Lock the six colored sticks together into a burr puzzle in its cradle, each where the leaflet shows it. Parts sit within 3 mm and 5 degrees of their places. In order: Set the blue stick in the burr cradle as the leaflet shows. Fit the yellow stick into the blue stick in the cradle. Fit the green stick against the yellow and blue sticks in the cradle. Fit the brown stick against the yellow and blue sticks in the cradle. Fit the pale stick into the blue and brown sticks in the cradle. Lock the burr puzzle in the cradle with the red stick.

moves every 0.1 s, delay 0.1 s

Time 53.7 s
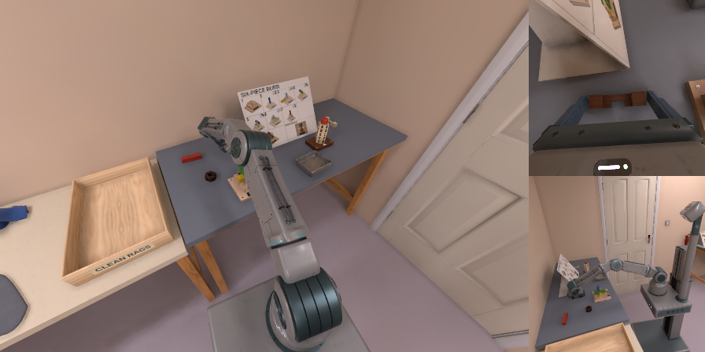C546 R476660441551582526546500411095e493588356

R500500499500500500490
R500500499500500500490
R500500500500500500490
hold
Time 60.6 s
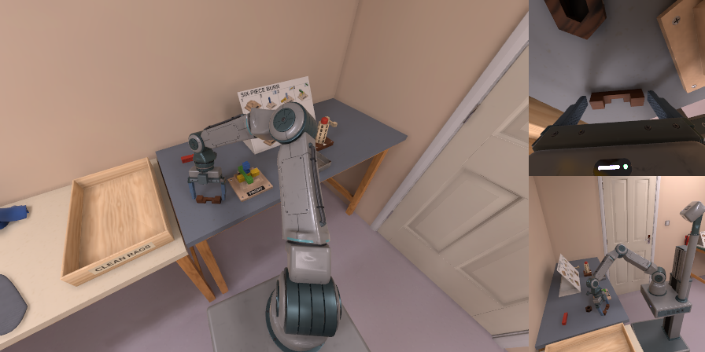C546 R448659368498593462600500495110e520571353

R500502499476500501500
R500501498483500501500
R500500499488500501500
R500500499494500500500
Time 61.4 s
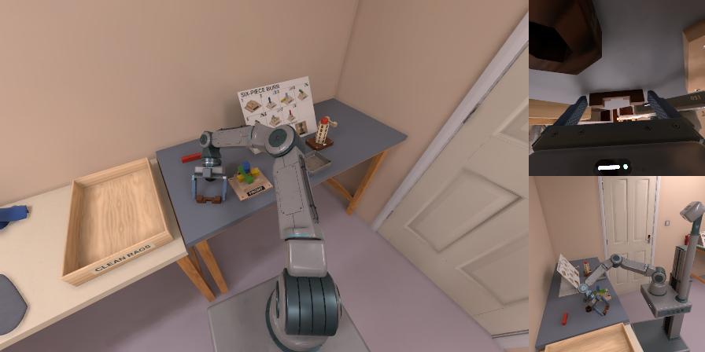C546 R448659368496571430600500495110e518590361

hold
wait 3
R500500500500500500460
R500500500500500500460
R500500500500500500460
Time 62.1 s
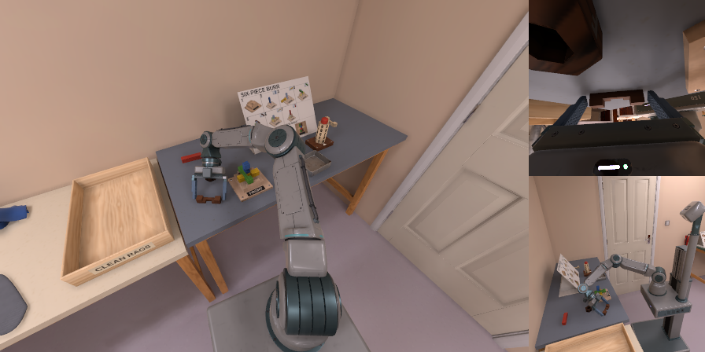C546 R448659368496571429600500495100e517590361

R500500500500500500490
R500500500500500500490
R500500500500500500490
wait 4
R500489500
R500476500
R500459500
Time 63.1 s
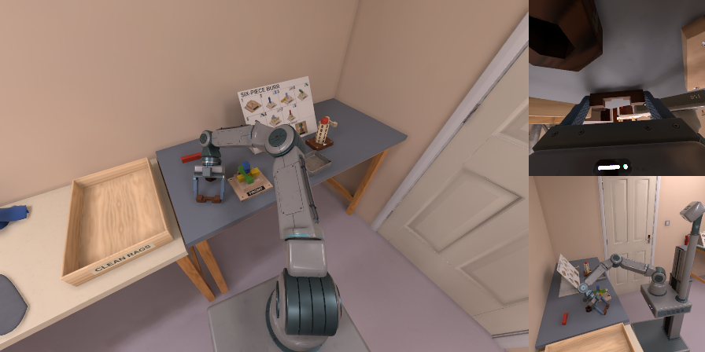C546 R448656368496571429600500495095e518590361

R500449500
R501441501501501500500
R502439502503503500500
R507451508513509498500
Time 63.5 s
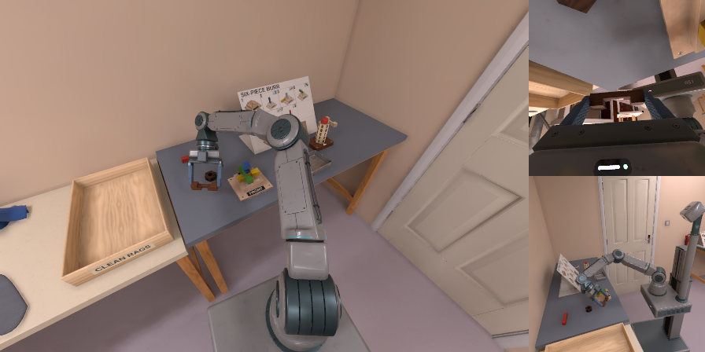C546 R448636368496572431600500494095e518580357

R513468514524515497500
R522483519531519494500e529445461
R527491522531520493500e525448457
R530497525530520490500e515453455
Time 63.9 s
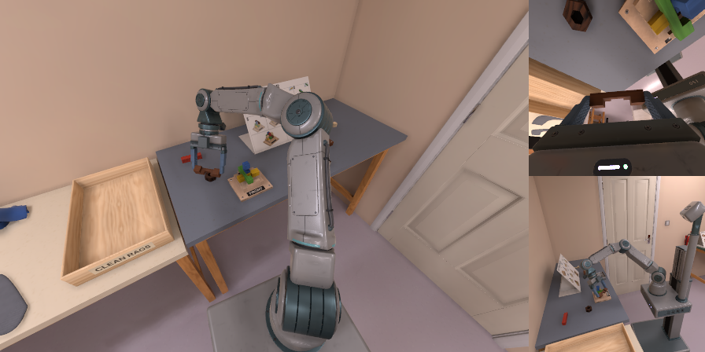C546 R454624373489591459596499473095e526560345

R532499525530520488500e504457454
R534500524529520485500
R535500524528520484500
R535499523527519482500
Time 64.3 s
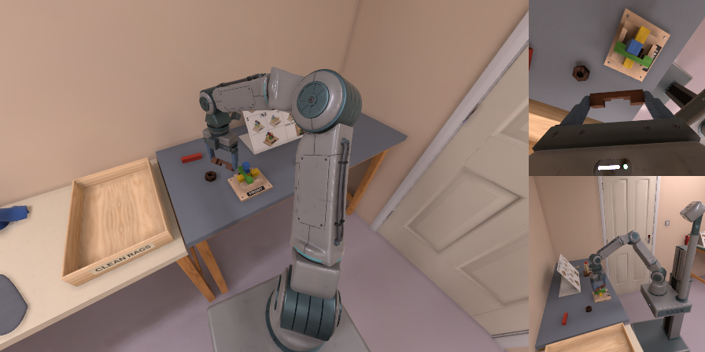C546 R467625383501600500585499447095e529544328

R536498522525519480500
R536498521524520477500
R536501520522520476500
R535508517520519475500
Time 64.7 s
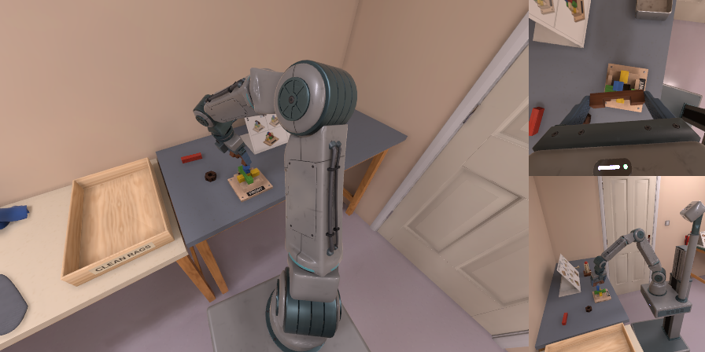C546 R482624391532590529567500426095e520537317

R531517514517518477500e477518524
R519529509511512484500e482521528
R508538503
R501533499
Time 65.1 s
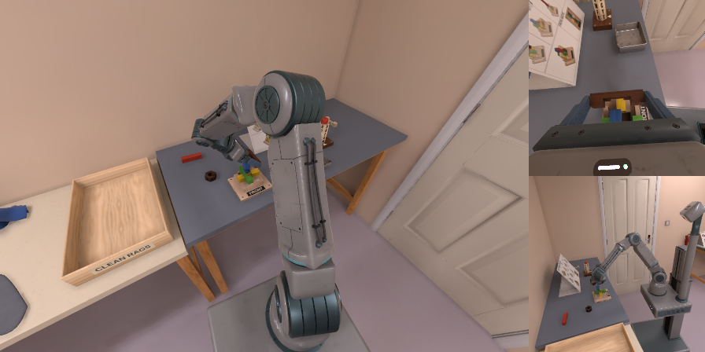C546 R493632396560572535550500414095e512542324

R500523499
R499511500
R500505500
hold
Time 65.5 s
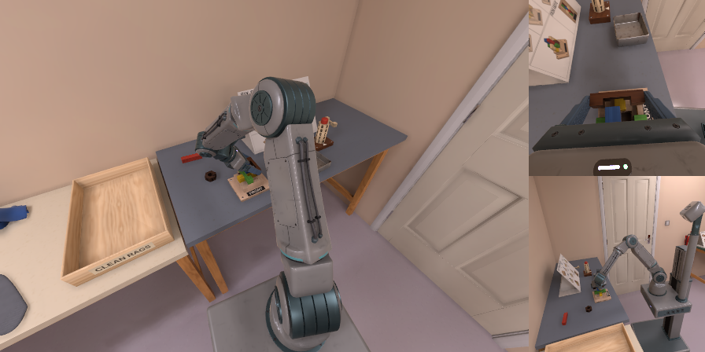C546 R492640396560572535550500414095e510546329

hold
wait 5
R499503497500500499500
R498506495501500498500
R498507495
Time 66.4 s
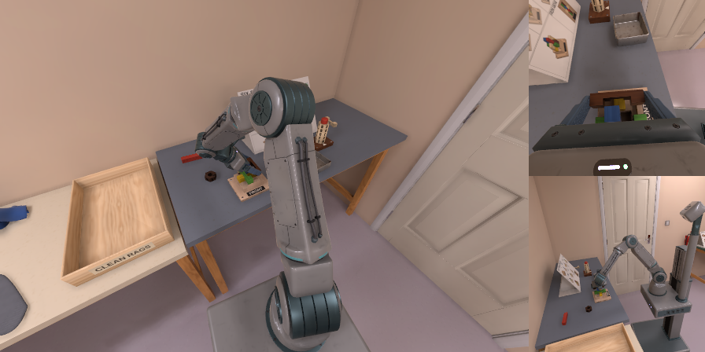C546 R492641395561571535550500414095e509546330

R499506497
R501504498
R500504499
R500503500
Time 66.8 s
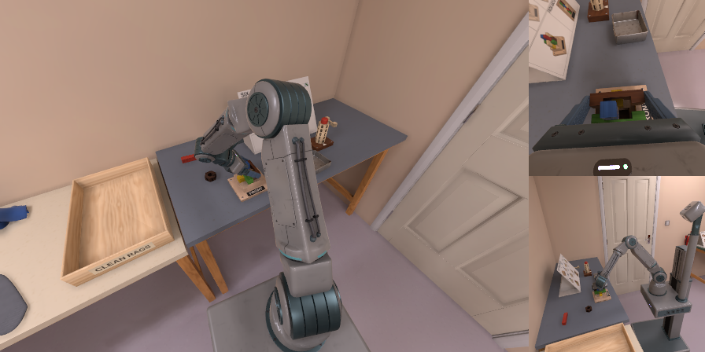C546 R492643394561570536550500414095e508547330

R500503500
R500503500
R500503500
hold
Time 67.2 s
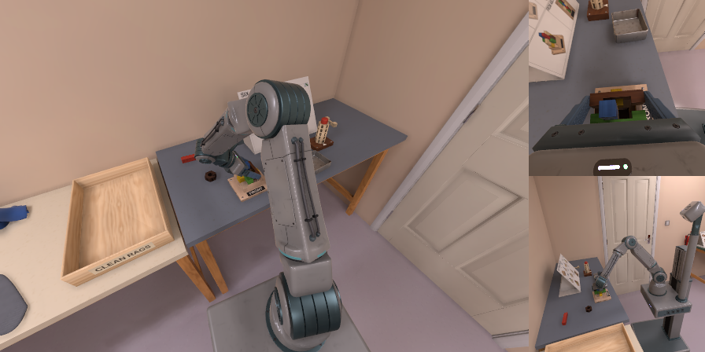C546 R492644394561570536550500414095e508547331

hold
hold
R500502500
R500504500
R500505500
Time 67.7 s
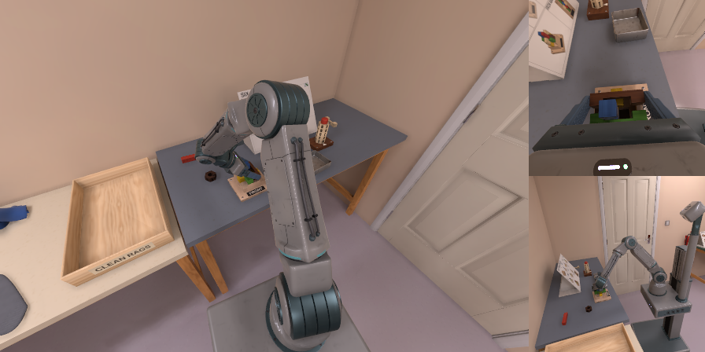C546 R492645394561570536550500414095e508548331

R500504500
hold
R500501500
hold
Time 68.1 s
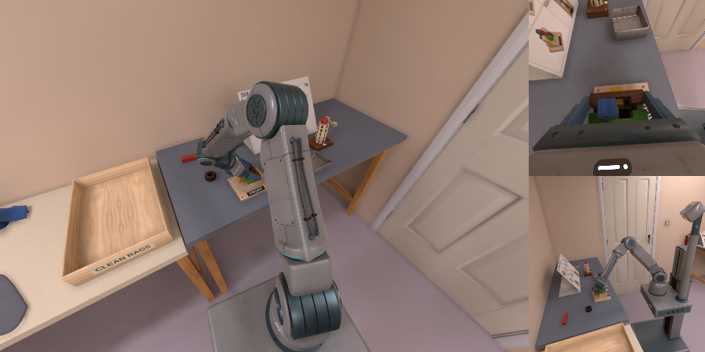C546 R492646394561570536550500414095e507548332

hold
R500500500500500500512
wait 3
R502500501
R505500502
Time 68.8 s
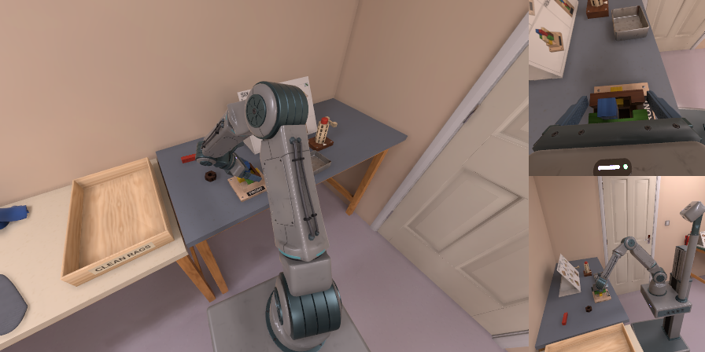C546 R492646394561570536550500414107e507549332

R507500504
R506500504
R504499503
hold
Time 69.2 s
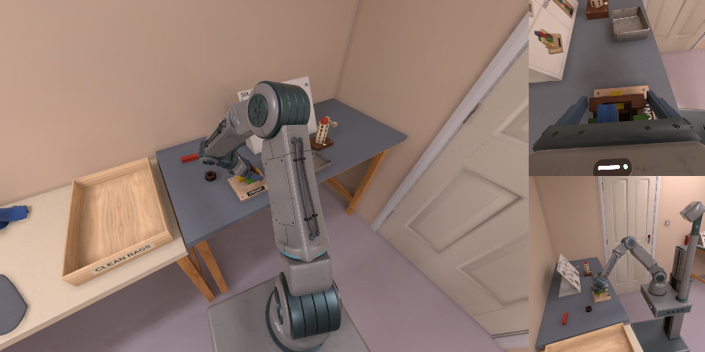C546 R494646396561570536550500414107e508548332

hold
hold
R500500500500500500460
R500500500500500500460
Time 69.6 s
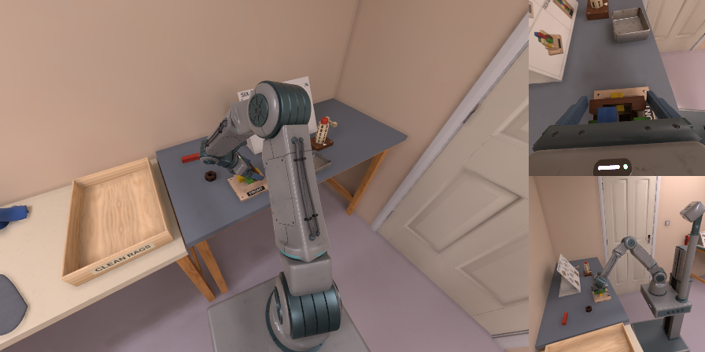C546 R494646396561570536550500414107e509548332

R500500500500500500460
R500500500500500500490
R500500500500500500490
R500500500500500500490
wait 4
R499500499
R498500498
R496500497
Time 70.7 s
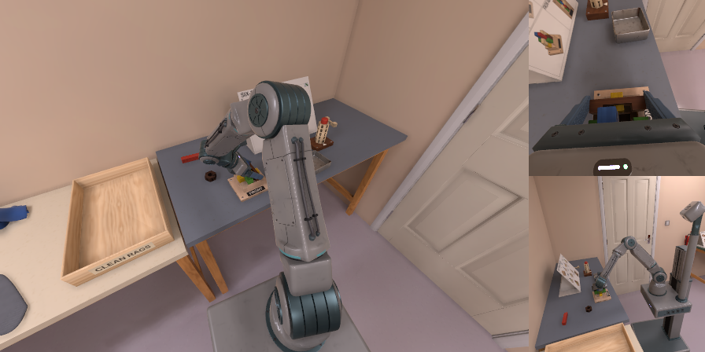C546 R494646396561570536550500414095e508548332

R495500497
R496500497
R497500498
R498500499
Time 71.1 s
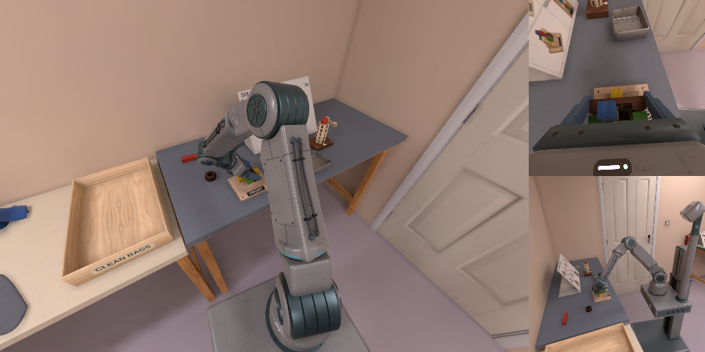C546 R493646395562570536550500414095e508548332

R498500499
hold
hold
hold
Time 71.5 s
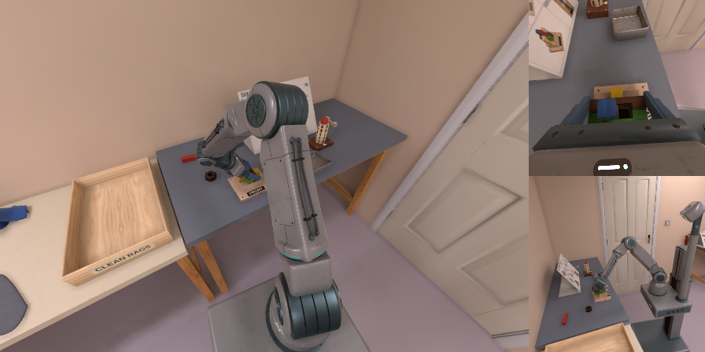C546 R492646394562570536550500414095e507548332

R500500500500500500515
hold
hold
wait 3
R497490498
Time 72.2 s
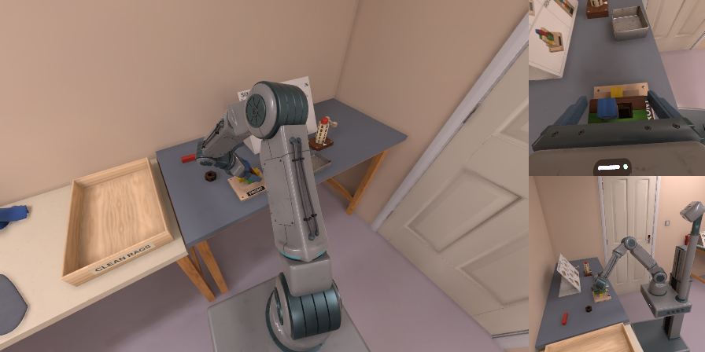C546 R492646394562570536550500414110e507548332

R493479496
R491464495e505486484
R493455495499500502500e510482479
R503453493497499512500
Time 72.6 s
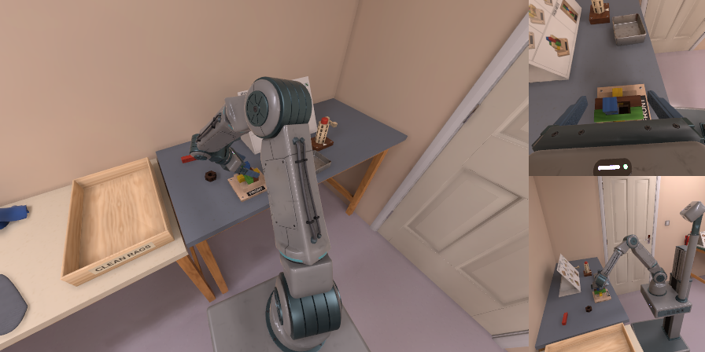C546 R490636393561570536550500414110e508545328

R513457488494498522500
R520465485492498530500
R520472485492499534500
R519476485493501536500
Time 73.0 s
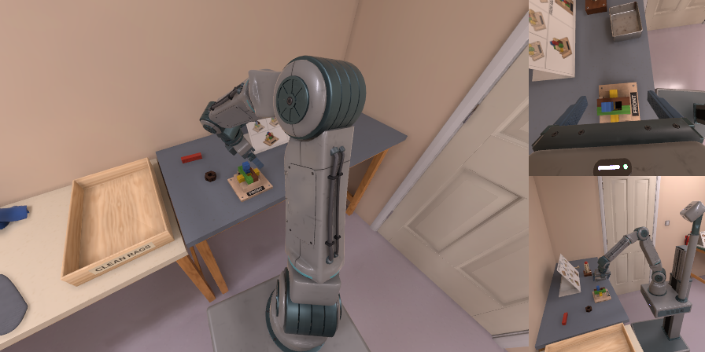C546 R494621388536588531551509415110e519533311

R519477485494502536500
R519477485495503535500
R518478486496504534500
R517479488497504531500
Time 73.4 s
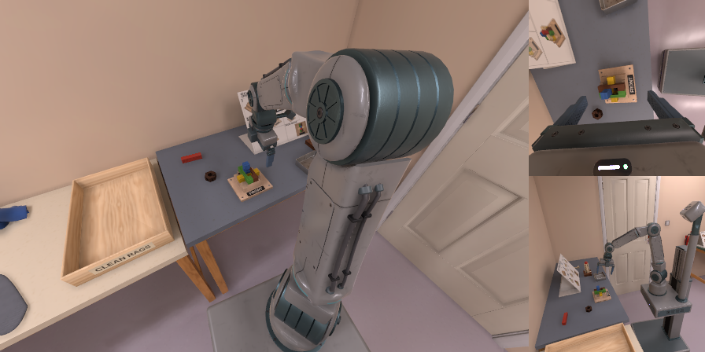C546 R501612381491597524540525412110e526526289

R514481490498504527500
R510486493498503521500
R506490495498503514500
R503495498499501508500
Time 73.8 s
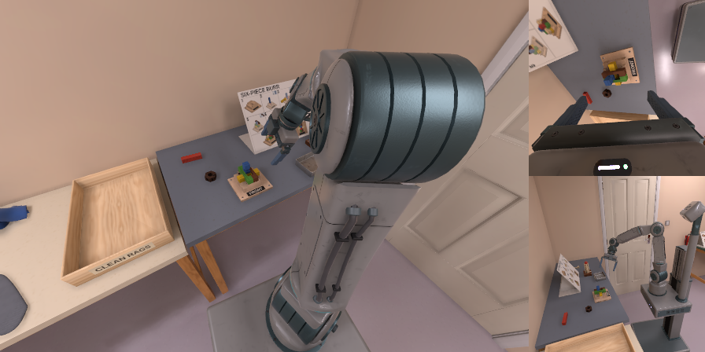C546 R506606378460589523525535410110e525525282

hold
hold
hold
hold
hold
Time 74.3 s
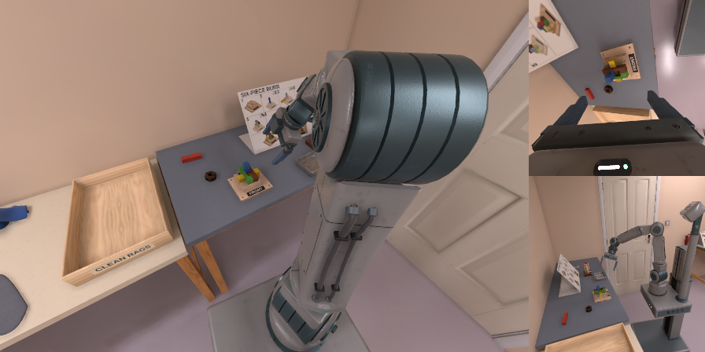C546 R507605377456587523523535409110e525525282

R500500499
hold
R500501499
hold
hold
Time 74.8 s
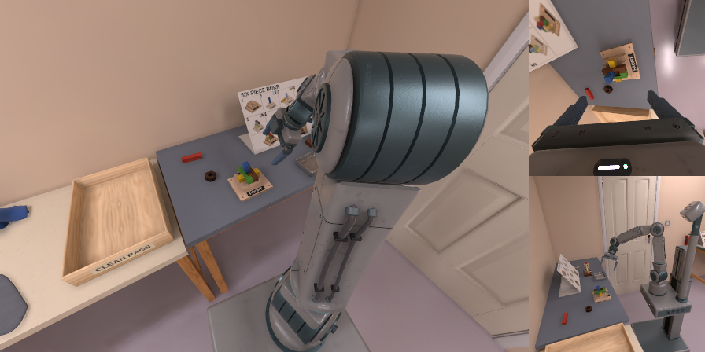C546 R507605377456587523523535409110e525525282

hold
B500500498
B500500493
B500500485
B500500475
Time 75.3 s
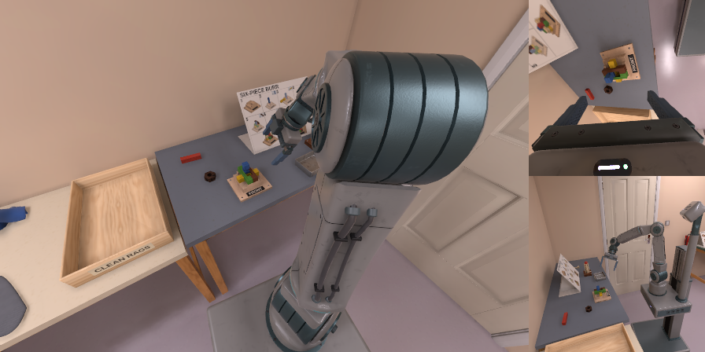C546 R507605377456587523523535409110e525525282

B500500466
B500500459
R501499500 B500500452
B500500445
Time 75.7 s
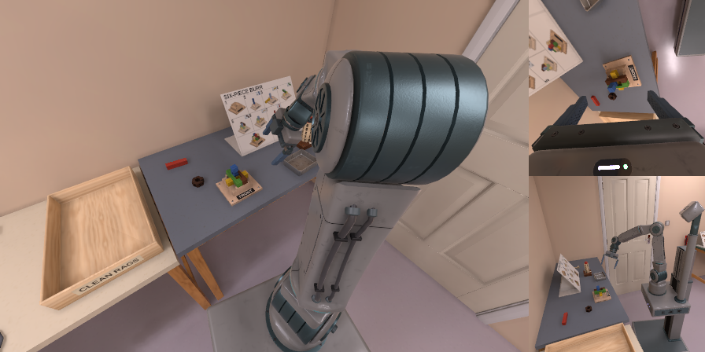C546 R507605377456587523523535409110e525525282

R501500500500501500500 B500500438
B500500432
B500500427
B500500422
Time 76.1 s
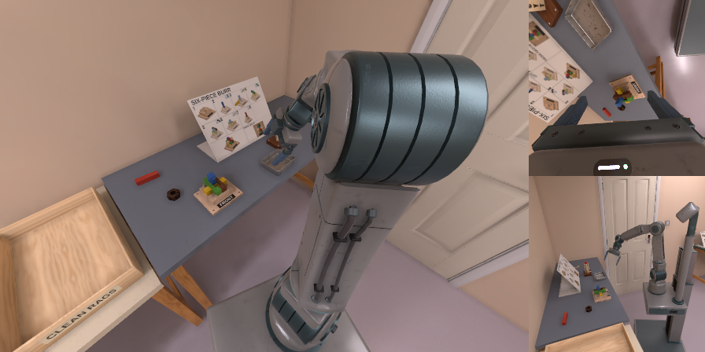C546 R507605377457587523522535409110e524525281

B500500418
R501500500 B500500414
B500500411
B500500409
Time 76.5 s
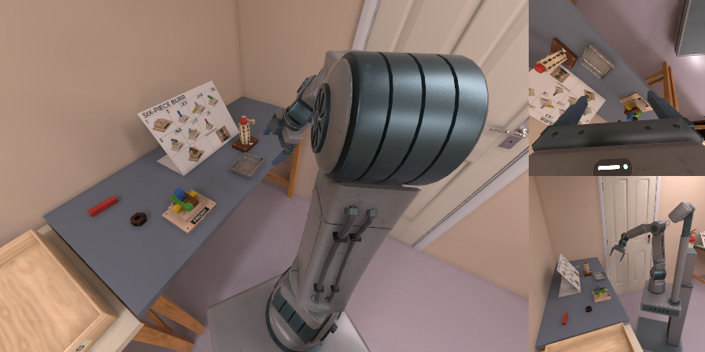C546 R507605377457587523522535409110e524525281

B500500408
B500500408
B500500408
B500500409
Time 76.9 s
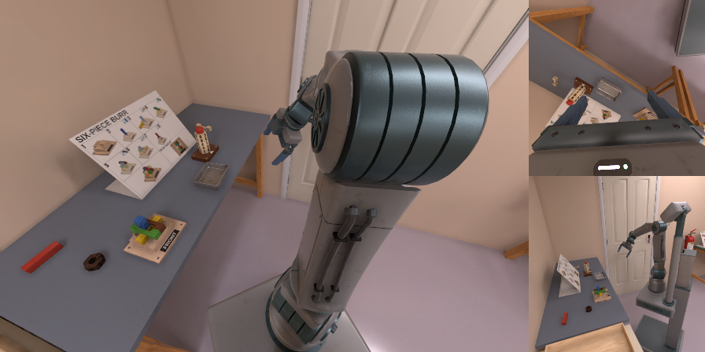C546 R507605377456587523522535409110e524525281

B500500411
B500500415
B500500419
B500500423
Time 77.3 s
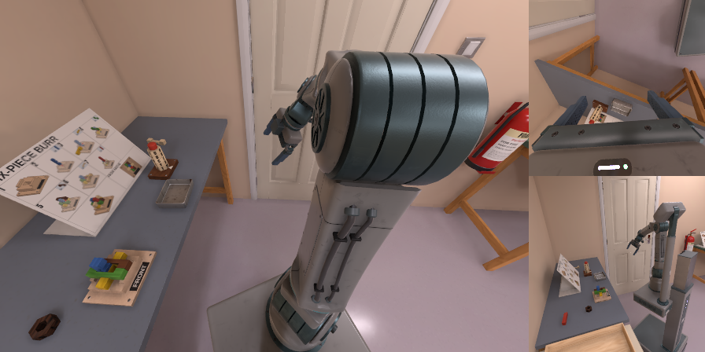C546 R507605377456587523522535409110e524525281

B500500428
B500500434
B500500441
R499500500 B500500448
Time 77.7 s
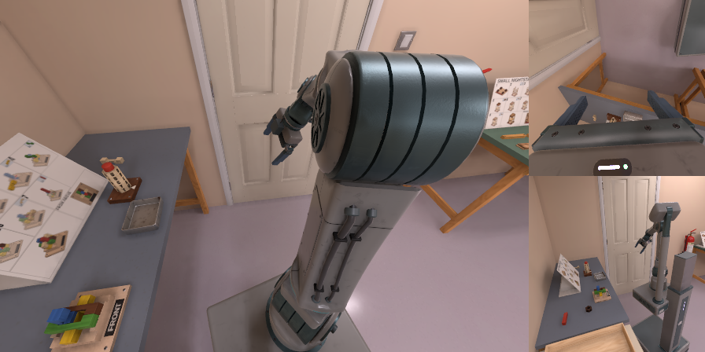C546 R507605377456587523522535409110e524525281

B500500455
B500500462
B500500470
B500500479
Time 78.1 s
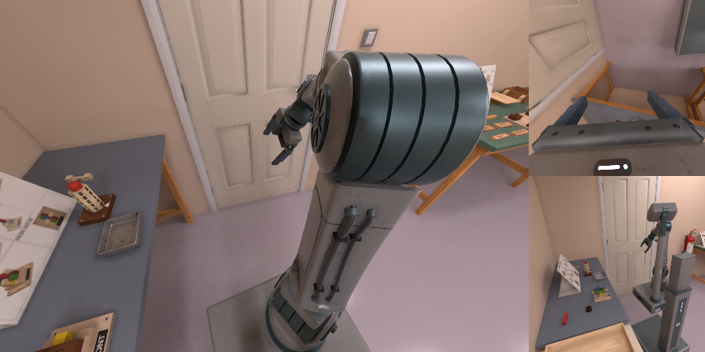C546 R507605377456587523522535409110e525525281

R499499500 B500500488
B502500494
R499500500 B509500493
B522500485
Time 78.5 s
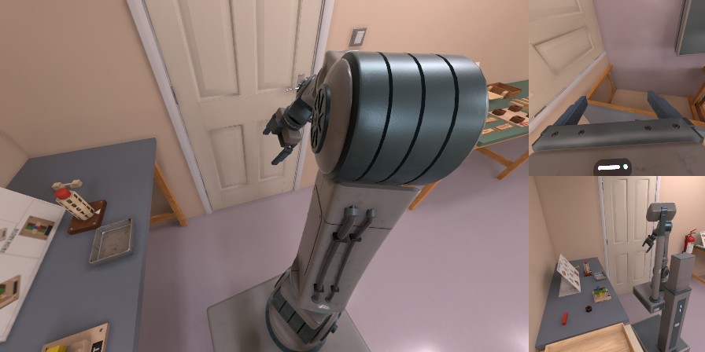C546 R507605377456587523522535409110e525525281

B536499473
B549499463
B558498456
R501500501 B565497453
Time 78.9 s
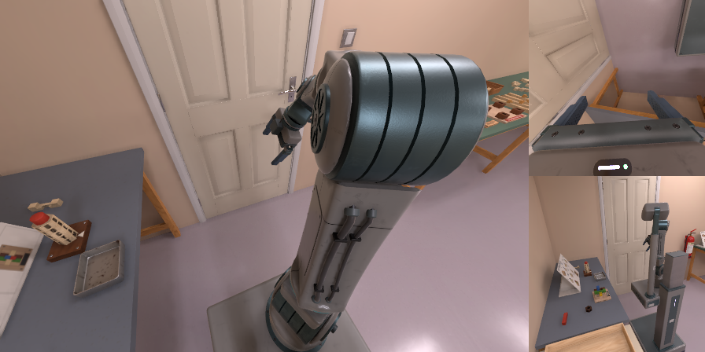C546 R507605377457587523522535409110e525525279

B568497450
B567497452
B562498456
B554498460
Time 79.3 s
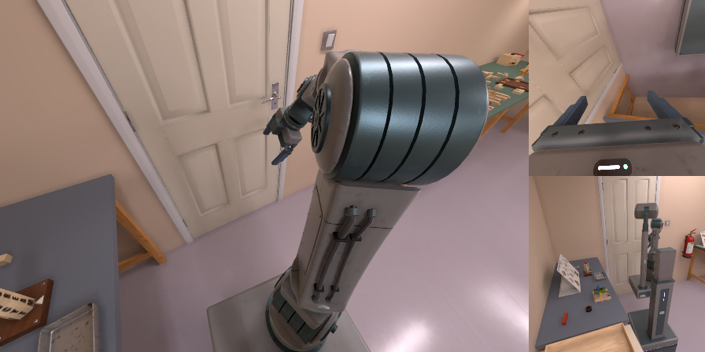C546 R507605377457587523522535409110e526525278

B544499468
B531499477
B517500488
R499499498500499500500 B505500498
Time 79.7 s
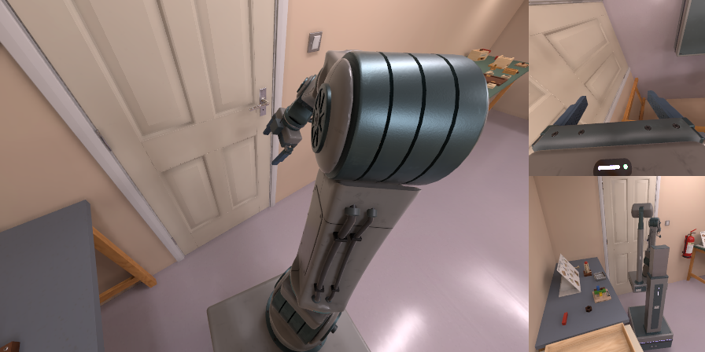C546 R507605377457587523522535409110e525525280

B502500507
B503500515
B507500522
B510500528
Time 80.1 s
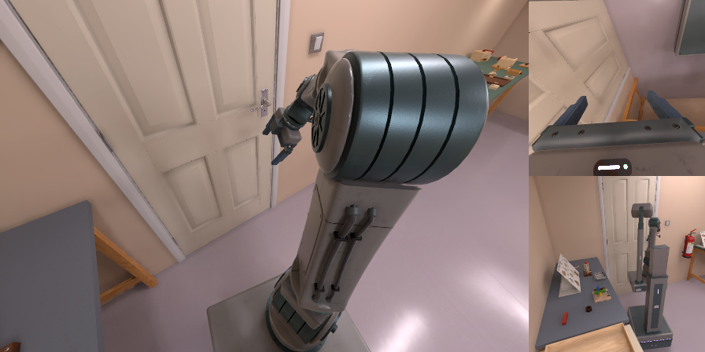C546 R507605377456587522523535409110e525525281

B513500534
B515500540
R499500500 B517500546
B520501552
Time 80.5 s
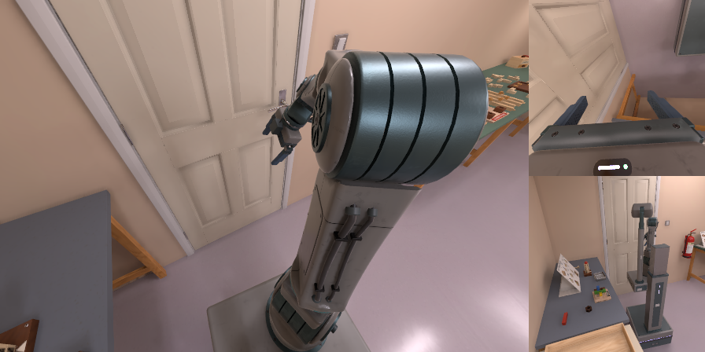C546 R507605377456587522523535409110e526525281

B522501558
B524501563
B525501567
B526502573
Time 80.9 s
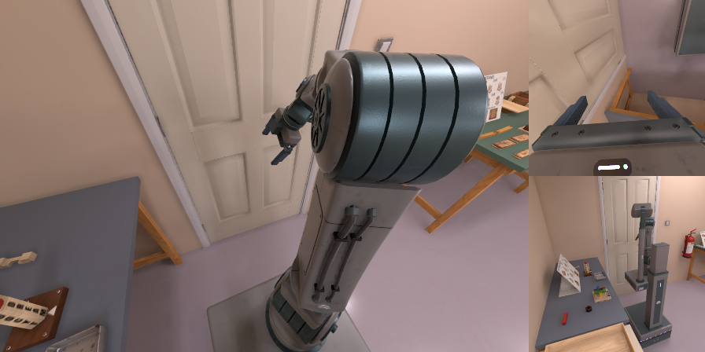C546 R506605377456587522523535409110e526525280

R499500500 B528502578
B530502581
B531502583
B532503588
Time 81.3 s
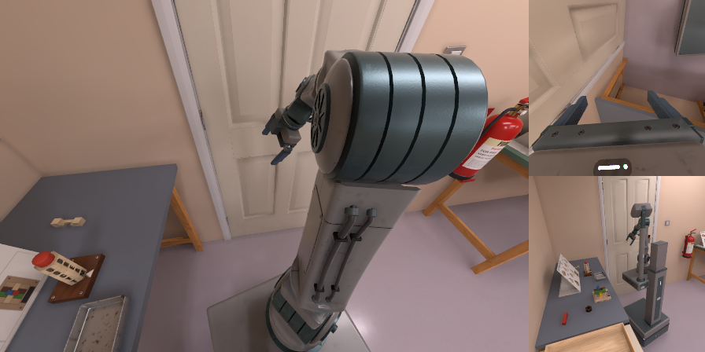C546 R506605377456587522523535409110e526525280

B533503591
B534503591
B534503591
B535503593
